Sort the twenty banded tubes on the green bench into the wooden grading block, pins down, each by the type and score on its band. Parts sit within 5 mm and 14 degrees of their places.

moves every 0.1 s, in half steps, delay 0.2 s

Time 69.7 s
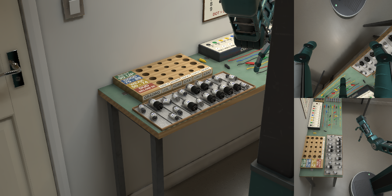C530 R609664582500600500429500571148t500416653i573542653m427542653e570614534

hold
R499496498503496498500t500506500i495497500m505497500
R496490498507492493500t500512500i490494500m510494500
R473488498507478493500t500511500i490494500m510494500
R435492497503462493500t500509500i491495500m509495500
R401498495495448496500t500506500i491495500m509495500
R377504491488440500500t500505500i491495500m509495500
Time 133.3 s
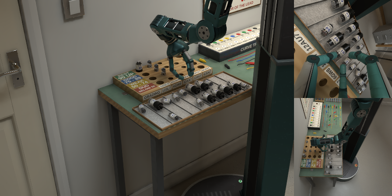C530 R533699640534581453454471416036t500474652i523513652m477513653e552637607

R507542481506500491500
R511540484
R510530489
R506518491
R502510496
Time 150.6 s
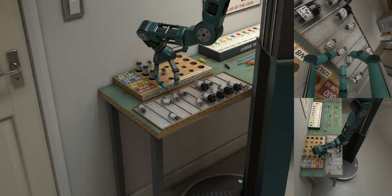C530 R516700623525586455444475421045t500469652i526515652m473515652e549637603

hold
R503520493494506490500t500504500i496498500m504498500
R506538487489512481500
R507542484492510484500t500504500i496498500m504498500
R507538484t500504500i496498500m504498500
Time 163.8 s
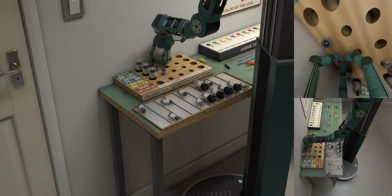C530 R506705690487598514459508409020t500479652i512507650m481511652e547634616

Ri505503501
hold
Ri504502501
hold
R500500500i504502502
R500498500
R500496500
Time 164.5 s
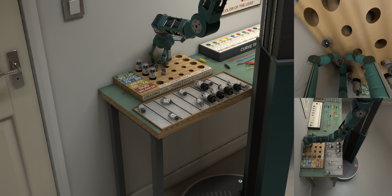C530 R506705690487598514459508409026t500477652i515509649m480512652e547634616

R502496499
R500496500
R500494500i499500500
R501490497498502501500t500499500i502501500m499501500
R504472488496514505500i503501501
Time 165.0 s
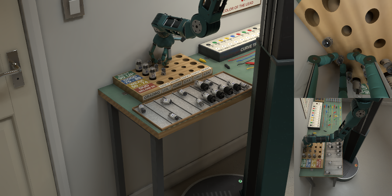C530 R506704690487598514459508409028t500477652i518510651m480512652e547635616

R508454474492528510500t500498501
R512458458486544516500i502501501
R517474447479558520500
R520488441476564522500i501501500
R518494442477564523500
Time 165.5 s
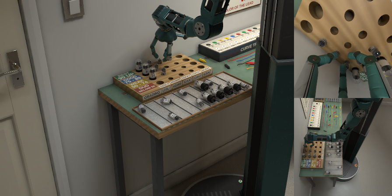C530 R508696683481598511438497422032t500475653i521512652m479512652e550636613

R520498444479564522500
R520498444478564521500
R520500444476564522500
R520502444477564523500
R520504444477564523500
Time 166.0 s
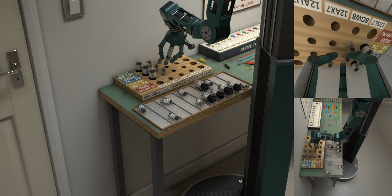C530 R513694668466594507409469473033t500475653i521512652m479512652e555638607

R520504444476564522500
R521504445476564522500
R521504445479564522500
R521504445479564522500
R521504445479564522500
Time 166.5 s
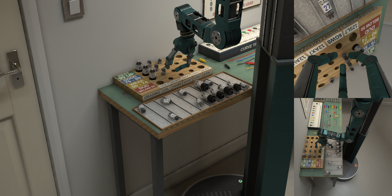C530 R518695655454588512417452529033t500475653i521512652m479512652e564639596

R523504446479564522500
R523504446479564522500
R522506447480564524500
R523506446480564524500
R523506446479562522500
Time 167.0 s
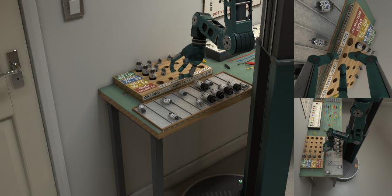C530 R524696639447581527467451581033t500475653i521512652m479512652e571637578

R523508446479562522500
R523510446479562522500
R523512449480558521500
R514514466488540514500
R506514482494520506500
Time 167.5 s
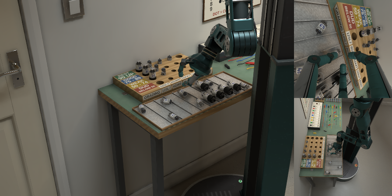C530 R530698626450577540522466592033t500475653i521512652m479512652e568630556

R502508496
hold
hold
hold
R493518507t500502500i499499500m501499500
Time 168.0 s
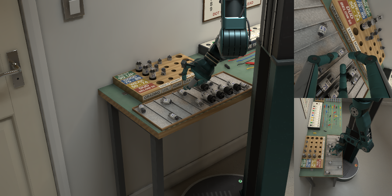C530 R532700622454576545541474587033t500475653i521512652m479512652e561627550

R485536514t500504499i496498499m504498499
R484542517t500501500i499499500m501499500
R486536516501500502500
R488528512
R493520507
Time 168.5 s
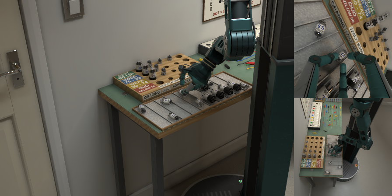C530 R530707624454576545541474587028t500477652i519511652m481511652e567629554

R497512502
hold
hold
Rm498501501
Rt500503500i498499500m500500501
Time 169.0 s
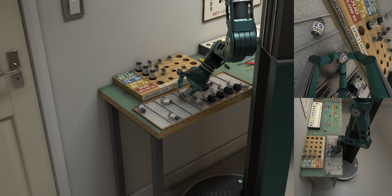C530 R528711626453576545541473587028t500477653i520511652m482511652e569631557

R498504501t500505500i496498500m503498501
R498506501t500505500
R500506500t500501499i499500500m499500500
Rt500504498i497498498m503498498
Rt500507497i495497497m505497497
hold
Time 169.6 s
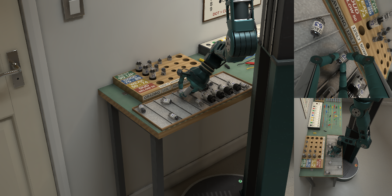C530 R528711626453576545541473587023t500479653i517510652m484509652e569631558

R500496500t500506498
R501484502497502502500
R503460512489512505500t500505498i501500500m504497498
R506440525478528511500t500503498i503502501m502498499
R508446537468542517500
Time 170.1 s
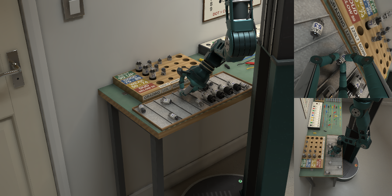C530 R529709626453576544543475587019t500480653i512507649m483510652e568631557

R512462547460552519500t500503499i502501501
R515476552459556521500i500500501m504498499
R517484551457556522500t500504499i499499500m505497498
R515488547457556522500t500505498i498499499
R515490547459556521500t500506498i497498499m507496497
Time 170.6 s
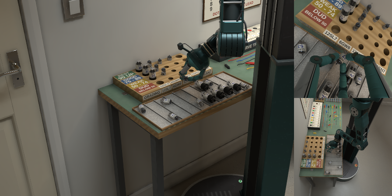C530 R531698636459583538574506567022t500480652i515509651m483510652e562633563

R515492544459558521500
R517494543457558522500
R517494543457556522500
R515494544459556521500
R514496543459558521500
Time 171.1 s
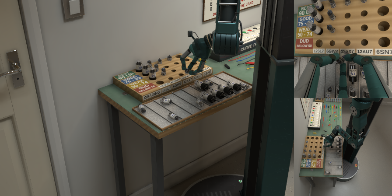C530 R536696649458588523591541506018t500480652i512507650m483510652e560637573

R515496540459558521500
R515494540459556521500
R514496538457556522500
R512500539459556521500
R511504538459556521500
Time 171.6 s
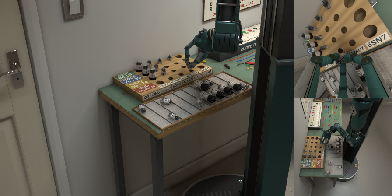C530 R539694660451586512569547444018t500480652i512507650m483510652e561638581

R510510531465548516500
R508518525472538512500
R504518514485522507500
R500512504t500504498i501501500m506497498
R499506498m505498498
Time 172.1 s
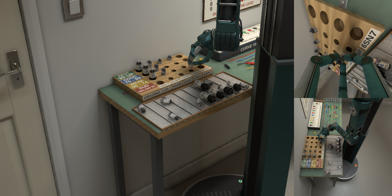C530 R542697669442581507531530410018t500480652i512507650m483510652e563639587

Rt500503499i503502501m504498499
Ri502501501
Rm504498498
R500500500498500501500
R502510499498500504500
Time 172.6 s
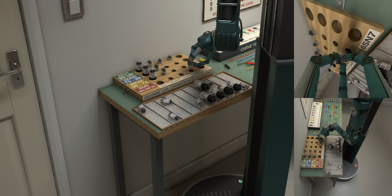C530 R542698669442581508529530409021t500480653i514508650m483510652e563639587

R504518500500500507500
R503516501501500506500
R500512500
R497506499
R496504500
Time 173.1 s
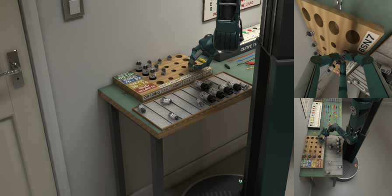C530 R542701669439579508528531409021t500479653i514508651m483510652e563639589

R498502501
R504502502498500497500
R504502502495500477500
R502502503494498455500
R499500503493500450500
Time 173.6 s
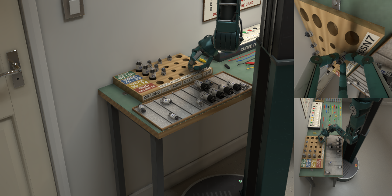C530 R542702669441581507529529409021t500479653i514508651m483510652e563639589

R498500504495500454500
R497504499495500456500
R496508498494500459500
R501508497498502473500
R505506497
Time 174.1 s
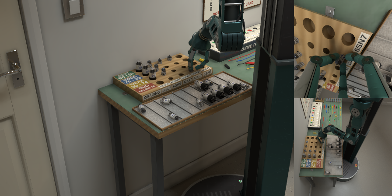C530 R543703669480598502538509408020t500480652i514508651m483510652e565639586

hold
hold
hold
hold
Rt500502499m503499499
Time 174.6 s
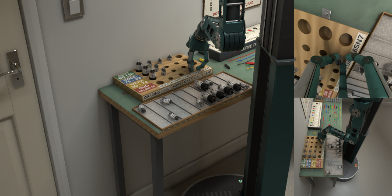C530 R543704669488599502538506408020t500480652i514508651m483510652e566639586

Rt500501500m501500500
Rt500499500m499500500
Rt500499500i501501500m499501500
Rt500498500i502501500m498501500
Rt500497500i503502500m498501500
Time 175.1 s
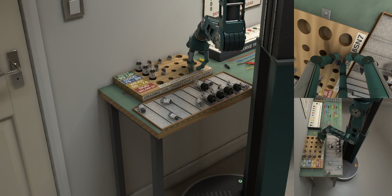C530 R543704668488599502538506408022t500479653i514508651m482510652e566639586

Rt500495500i505503501m496502500
Ri506503501
Ri505503501
hold
Ri502501501
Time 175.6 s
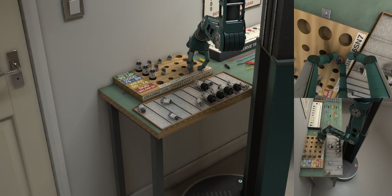C530 R543704668488599502538506408033t500474653i520511651m478512652e566639586

R500494500
R496484498500498500500
R486464488501490497500m499500500
R470448474502480492500
R443448453505466485500
R419460432509452480500
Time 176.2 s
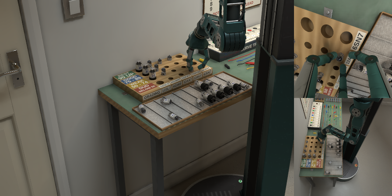C530 R543702668488599501539506408035t500474653i523513652m478513652e566639585

R407474421511444479500
R404482420514444480500
R408486422516444481500
R412490425518442480500
R412492425519440481500
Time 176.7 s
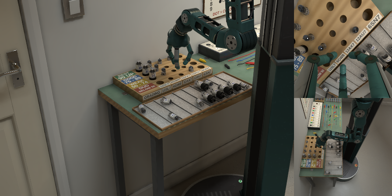C530 R522691650504599510575503434036t500474653i523513652m477513652e575638582

R411494423522440482500
R409494420520444488500
R406494419518448491500
R405496417516452495500
R407496416515454498500
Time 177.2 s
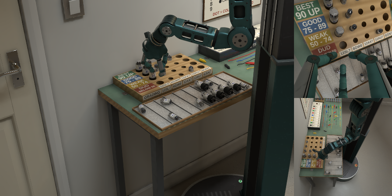C530 R500688630509594534598497482036t500474653i523513652m477513652e575638591

R407496416516450500500
R409496415520446497500
R410496417522446498500
R410496417523446503500
R417498422519448505500
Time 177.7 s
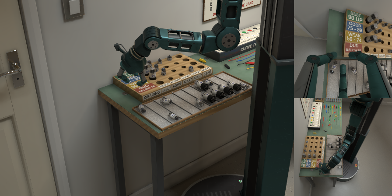C530 R477686610495587549597493522036t500474653i523513652m477513652e561639593

R427498430518454506500
R451502455512470504500
R476504480504484502500
R491504494501494502500
hold
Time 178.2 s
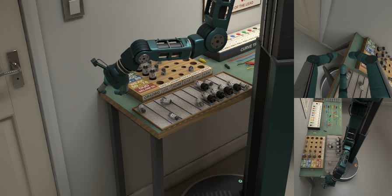C530 R455685589468575558578486561036t500474653i523513652m477513652e549638588

hold
hold
B496500500
B484500500
B469500500
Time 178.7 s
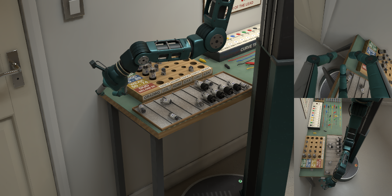C530 R454686588466574558577486563036t500474653i523513652m477513652e549637588

R508494502 B456500500
B448500500
B445500500
B450500500
B461500500
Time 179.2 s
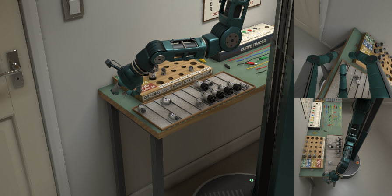C530 R467686589467575558577486563036t500474653i523513652m477513652e566637590

B477500500
hold
hold
hold
hold
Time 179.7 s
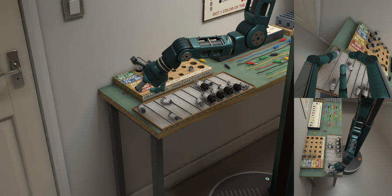C530 R489685591466574557577487563036t500474653i523513652m477513652e584637591

hold
hold
hold
hold
hold
